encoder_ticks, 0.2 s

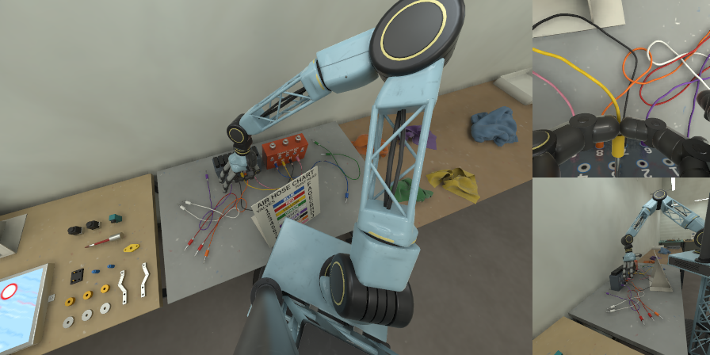R joints -15 47 55 118 -37 45 -42, 299 476 126, -23 -2 -97, -68 72 15, 0, tips 0 -14 158, 30 94 176, 0 8 161, -30 98 175. Torso joints 585. Camera -2 229 866, 42 19 -89, 40 -92 0
1875,2583,2672,3391,1626,2563,1565,0,0,-14,158,30,94,176,0,8,161,-30,98,175,585

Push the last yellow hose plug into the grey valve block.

1863,2618,2651,3391,1591,2535,1582,0,0,-8,154,30,94,176,0,-3,155,-30,96,176,584
